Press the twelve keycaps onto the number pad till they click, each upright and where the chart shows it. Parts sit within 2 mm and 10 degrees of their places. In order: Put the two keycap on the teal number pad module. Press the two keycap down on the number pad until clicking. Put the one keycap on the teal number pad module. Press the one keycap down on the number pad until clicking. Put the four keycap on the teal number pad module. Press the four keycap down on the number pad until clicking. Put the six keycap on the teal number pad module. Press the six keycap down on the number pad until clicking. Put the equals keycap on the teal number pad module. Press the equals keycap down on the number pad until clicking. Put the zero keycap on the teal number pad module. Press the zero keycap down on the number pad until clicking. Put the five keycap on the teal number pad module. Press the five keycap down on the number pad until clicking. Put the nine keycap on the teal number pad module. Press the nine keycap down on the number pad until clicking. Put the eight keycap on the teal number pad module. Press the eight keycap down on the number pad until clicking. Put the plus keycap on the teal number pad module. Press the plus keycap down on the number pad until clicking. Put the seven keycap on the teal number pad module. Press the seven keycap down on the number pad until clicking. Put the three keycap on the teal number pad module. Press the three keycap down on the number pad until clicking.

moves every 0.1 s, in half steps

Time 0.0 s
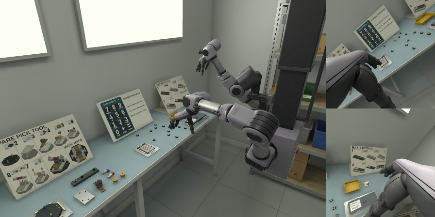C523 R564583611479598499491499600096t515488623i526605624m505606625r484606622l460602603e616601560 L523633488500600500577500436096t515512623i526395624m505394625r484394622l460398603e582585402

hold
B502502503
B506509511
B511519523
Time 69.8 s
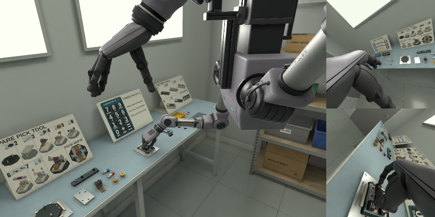C523 R468683518467593516426485434005t516532609i522558609m505545563r488543556l472540551e579635516 L478533357500600500600500497096t515512623i526395624m505394625r484394622l460398603e577485325

R506506495
R502510500
R500510500
R500508500
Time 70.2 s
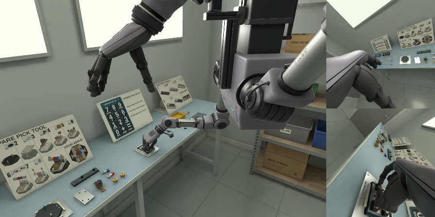C523 R468685517466593515427484433005t516532609i522558609m505545563r488543556l472540551e580635517 L478533357500600500600500497096t515512623i526395624m505394625r484394622l460398603e577485325

R500506500
R500506500
hold
hold
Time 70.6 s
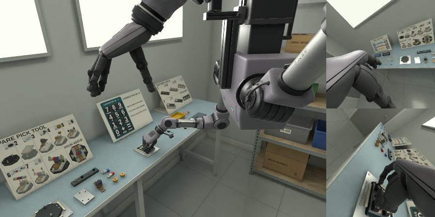C523 R468685517466593515427484433004t516532608i522558609m505545563r488543556l472540551e580635516 L478533357500600500600500497096t515512623i526395624m505394625r484394622l460398603e577485325

R500500500504496498500
R498498500508494495500
R496498500508494495500
R496498498504496498500
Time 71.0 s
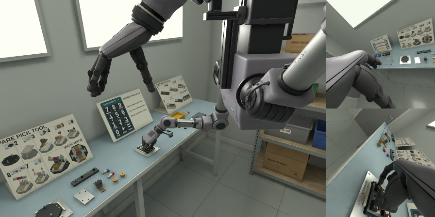C523 R468685517468593517429489430004t516532608i522558609m505545563r488543556l472540551e578635516 L478533357500600500600500497096t515512623i526395624m505394625r484394622l460398603e577485325

R498500500
R498502500
R500506500
R500506500
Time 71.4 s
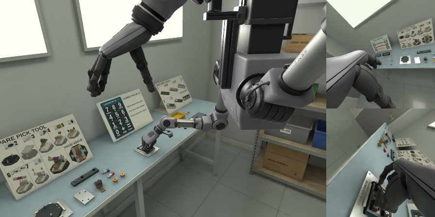C523 R467685517468593517430489430004t516532608i522558609m505545563r488543556l472540551e578635515 L478533357500600500600500497096t515512623i526395624m505394625r484394622l460398603e577485325

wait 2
Rt501503499i500497499
Rt500500501i500499500
Rt500499500i500501500
hold
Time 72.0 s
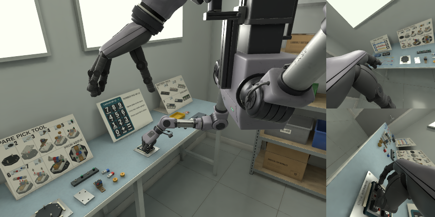C523 R467686517468593517430489430005t515532608i522558609m505545563r488543556l472540551e578635515 L478533357500600500600500497096t515512623i526395624m505394625r484394622l460398603e577485325

Rt500498500i500502500
Rt500498500i500502500
R500502500t500496500i500503500
hold
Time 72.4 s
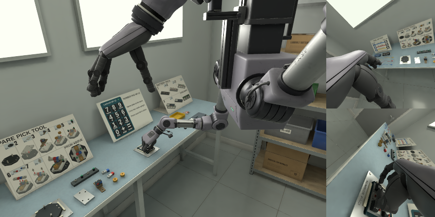C523 R467686517468593517430489430008t515530607i522561609m505545563r488543556l472540551e577635515 L478533357500600500600500497096t515512623i526395624m505394625r484394622l460398603e577485325

Rt500496500
Rt501496501
hold
Rt501497502
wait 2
R502492502t500496501i500501500
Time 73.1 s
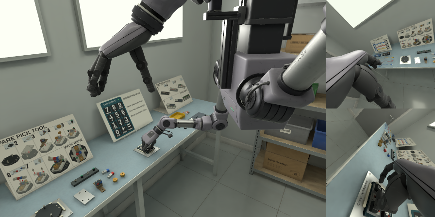C523 R467686517468593517430489430011t516528608i522562609m505545563r488543556l472540551e577636515 L478533357500600500600500497096t515512623i526395624m505394625r484394622l460398603e577485325

R502482500500498502500
R495480492497496508500t500499500i500502500m500499502r500499502l500499502
R490490483491494513500t500503500m500499506r500499505l500499504
R490500481491494511500r500499505l500499504
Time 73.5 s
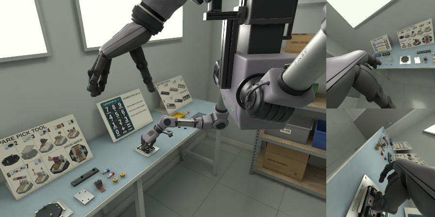C523 R466683515462592513433482428012t516527609i522564609m505544567r488542559l473539553e578635516 L478533357500600500600500497096t515512623i526395624m505394625r484394622l460398603e577485325

R495506487495496509500m500500506r500499505l500499505
R495510492m500500506r500499505l500499504
R500514498r500499504l500499504
R500516500r500499503
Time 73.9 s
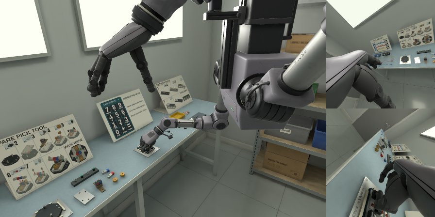C523 R465684513459590512434480428010t515529607i522564609m505544573r489541565l473538559e578635515 L478533357500600500600500497096t515512623i526395624m505394625r484394622l460398603e577485325

R502522500
R500520498
hold
R500516498498500500500t501498504
Rt502497505
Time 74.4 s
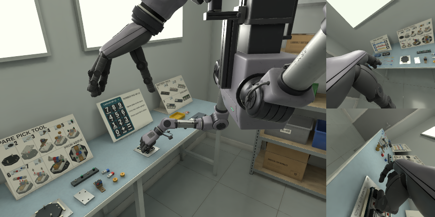C523 R465685514459590512434480428009t514530605i522564609m505544574r489540566l473538559e578635515 L478533357500600500600500497096t515512623i526395624m505394625r484394622l460398603e577485325

hold
R500514496t502496506
R500506496t502496506
R500498498
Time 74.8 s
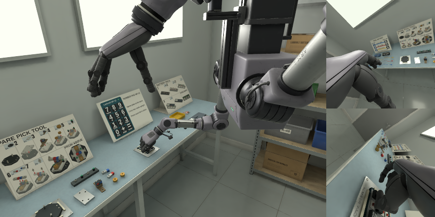C523 R465684513459591512434480428010t515529608i522564609m505544574r489540566l473538559e578635515 L478533357500600500600500497096t515512623i526395624m505394625r484394622l460398603e577485325

R500492500t502496505
R500484502
R505476513500508500500
R510472533500520500500t499501498
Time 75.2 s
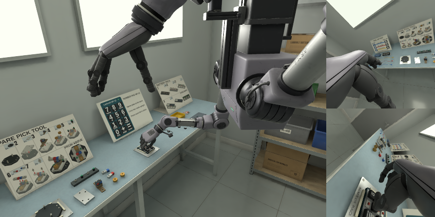C523 R466680515460591513431480431014t517525612i522564609m505544574r489540566l473538559e579635517 L478533357500600500600500497096t515512623i526395624m505394625r484394622l460398603e577485325

R517478563502536500500t499503497
R524486588504548500500t499503497m500500501
R530490605504560500500
R533492617504568500500
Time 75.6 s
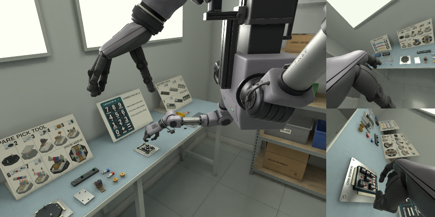C523 R472677535469591528410481460011t516528609i522564609m505544574r489540566l473538559e587632522 L478533357500600500600500497096t515512623i526395624m505394625r484394622l460398603e577485325

R531496619504570500500
R531500621506570499500
R531502623506572497500
R534506625506572497500
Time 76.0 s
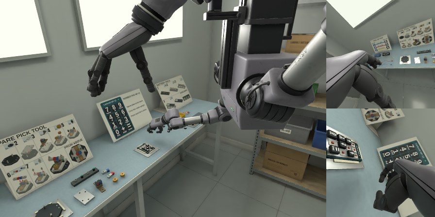C523 R479677561488591541402483508010t516529609i522564609m505544574r489540566l473538559e589629529 L478533357500600500600500497096t515512623i526395624m505394625r484394622l460398603e577485325

R534508627506572497500
R534510625506572495500
R532514625504572496500
R531516621504570496500
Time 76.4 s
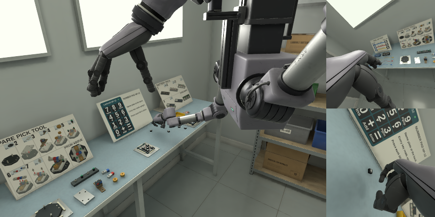C523 R487680587512590542418485555010t516529609i522564609m505544574r489540566l473538559e582626535 L478533357500600500600500497096t515512623i526395624m505394625r484394622l460398603e577485325

R530518611504564496500
R526520594504556496500
R519526564502540496500
R512528539502524498500
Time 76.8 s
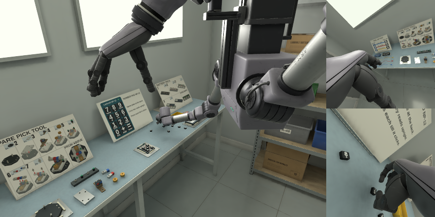C523 R493684604528589536441486580010t516529609i522564609m505544574r489540566l473538559e568625536 L478533357500600500600500497096t515512623i526395624m505394625r484394622l460398603e577485325

R508528521
R505524510500504500500
R504520504
R502514502
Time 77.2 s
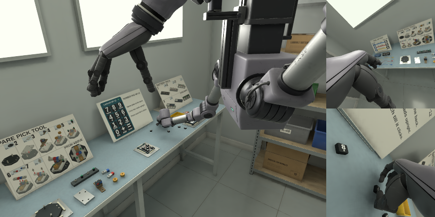C523 R494689606529589535444486582009t515530608i522564609m505544574r489540566l473538559e564626535 L478533357500600500600500497096t515512623i526395624m505394625r484394622l460398603e577485325

hold
R504508500t501498501
hold
Rt502497502
hold
R506510497502498498500t502497503
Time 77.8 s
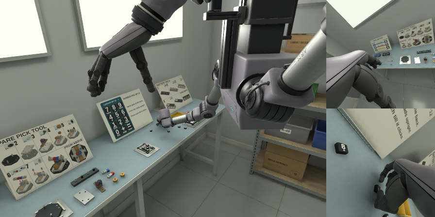C523 R494689607529589535444486581009t515530607i522564609m505544574r489540566l473538559e564626535 L478533357500600500600500497096t515512623i526395624m505394625r484394622l460398603e577485325

R506512497t502499503i500499501
R508514497t501503502i500496500
R506512497500498500500i500495500
Ri499495500
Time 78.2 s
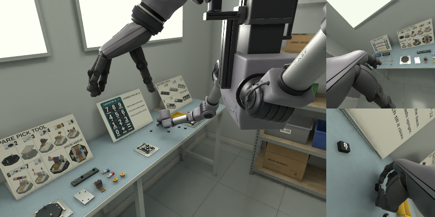C523 R494689606528589536442486580003t514534606i522560609m505544574r489540566l473538559e565626535 L478533357500600500600500497096t515512623i526395624m505394625r484394622l460398603e577485325

Rt501500503i499496500
Ri500499500
R506510499t501500503
Rt501501502i500501499
Rt502498502i500497499
Rt502500501i500495498m500500498r500500498l500500498
Rm500500497r500500497
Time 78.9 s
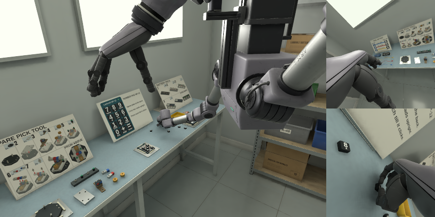C523 R494689606528589537442485580001t514535606i522559610m505544574r489540566l473538559e565626535 L478533357500600500600500497096t515512623i526395624m505394625r484394622l460398603e577485325

Ri500494498m500500497l500500497
R506508497t502502501m500500497r500500497
R506498497t502502501i500493497m500500497r500500497l500500498
R506486495t502503500i499493496m500500497l500500498
